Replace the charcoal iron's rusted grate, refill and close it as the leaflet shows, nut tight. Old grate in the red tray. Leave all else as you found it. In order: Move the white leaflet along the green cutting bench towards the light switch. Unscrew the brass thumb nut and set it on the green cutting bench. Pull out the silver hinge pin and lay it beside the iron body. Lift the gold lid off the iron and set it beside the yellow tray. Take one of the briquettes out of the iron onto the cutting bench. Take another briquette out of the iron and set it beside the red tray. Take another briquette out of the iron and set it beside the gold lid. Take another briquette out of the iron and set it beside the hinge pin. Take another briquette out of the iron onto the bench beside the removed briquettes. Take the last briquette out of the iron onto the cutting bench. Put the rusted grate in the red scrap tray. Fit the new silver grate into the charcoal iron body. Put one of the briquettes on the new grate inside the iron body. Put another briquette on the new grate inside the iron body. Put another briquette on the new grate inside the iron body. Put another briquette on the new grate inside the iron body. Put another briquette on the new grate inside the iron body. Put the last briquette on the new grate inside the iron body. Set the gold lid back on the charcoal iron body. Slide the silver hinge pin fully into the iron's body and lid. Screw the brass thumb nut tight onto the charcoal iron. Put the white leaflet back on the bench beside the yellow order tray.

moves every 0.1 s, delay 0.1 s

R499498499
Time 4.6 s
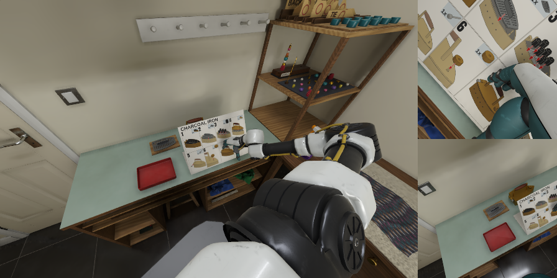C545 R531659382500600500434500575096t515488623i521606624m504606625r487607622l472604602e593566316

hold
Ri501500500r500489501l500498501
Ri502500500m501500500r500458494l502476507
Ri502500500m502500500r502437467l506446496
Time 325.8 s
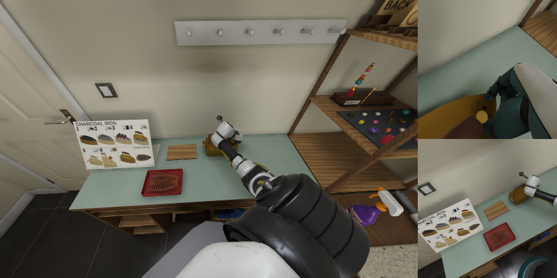C545 R538665412489598519588500548012t516528624i515566625m506545563r490543556l478541551e547616312

R502497500497448498500t500496500i500504500
R501498501498444497500
R499498501499445497500t500499500i500501500
R498498501499448497500t500499500m500499505r500498503l500499502
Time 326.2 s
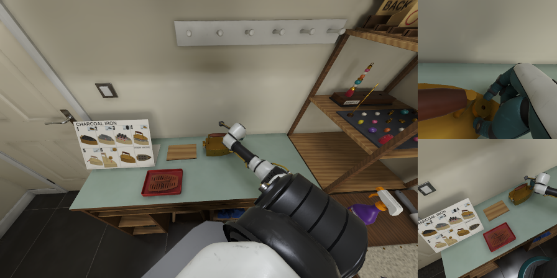C545 R538665412484599506538500593018t516525624i515569625m506545563r490543556l478541551e564611310

R498497501500453497500i500501500m500499506r500497504l500498505
R498497501501458498500t500499500m500500506r500499505l501498505
R499498500501461498500m500500506r500499503l501498503
R498497500501463498500m500500505r500500502l501499503
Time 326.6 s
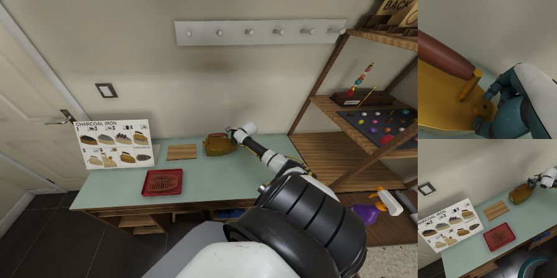C545 R538665412487599497481500598018t515524624i515570625m506544570r490541561l479539556e572603313

R499498500501465498500m500499504r500500502
R499498500501465498500m500500502r500500502
R499498499501465498500r500500502l500500501
R498497499502464498500r500500502
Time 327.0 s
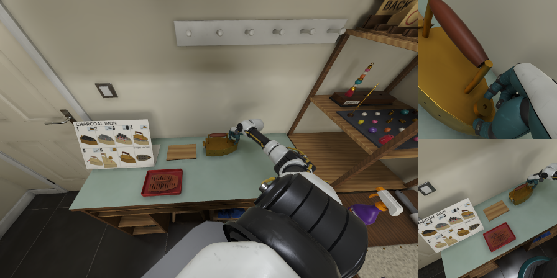C545 R538665413492599494440500580018t515524624i515571625m506543574r490540564l479538558e569598320

R498498499502464498500r500500502l500501501
R497498498502468499500r500500502
R496498497502479500500
hold
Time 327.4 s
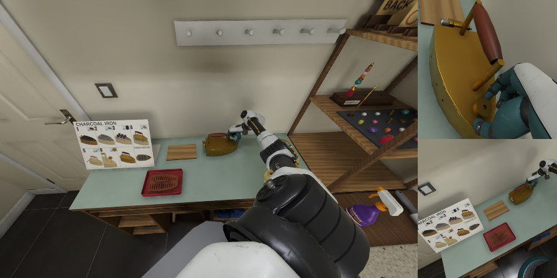C545 R538665413496600494413499550018t515524624i515571625m506544574r490540566l479539559e558595329

hold
R501497497
hold
hold
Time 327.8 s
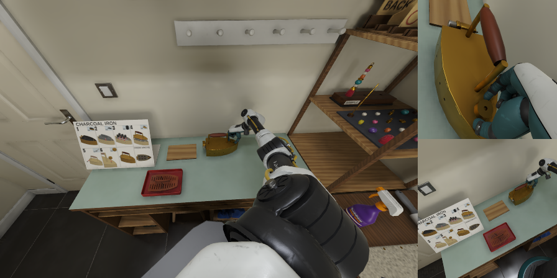C545 R538665413496600494413499549018t515524624i515571625m506544574r490540566l479539559e557595329

Rt500504500i500495500
hold
Rt500504500i500495500
Rt500501500i500498500
Rt501512497i502487496m500500499r500500498l500500499
Rt502523493i503477492m500500497r500500497l501500497
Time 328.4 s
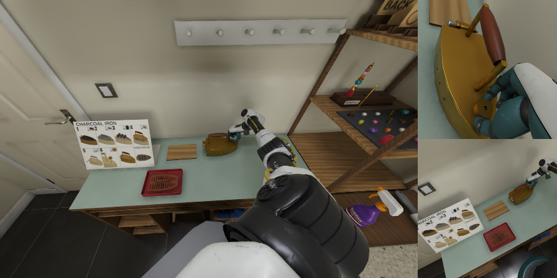C545 R538665413496600494413499549014t515527624i515567626m506544574r490540566l479539559e557595329

R500498498499504499500t502524492i503476491
R500497498499516499500m500500497r500500497l501501497
R501497499498528500500t502522493i504479493m500500497r500500497
R501497498499534501500t501521493i503480493m500500497r500500497l500500498
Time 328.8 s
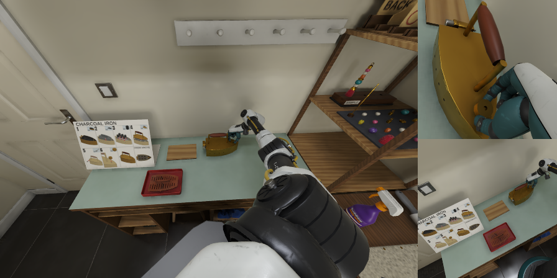C545 R538665412496600493419501559011t516529624i515564625m507544570r490540562l479540556e563597324

R501497498499536502500t501519494i503481494m500500497r500500497l500500498
R500497498499536502500t500516495i502484495m500500497l500500498
R500497498499536502500t500514496i502485496m500500497r500501497l500501498
R500497498500536503500t500513496i502486496m500500497l500501498
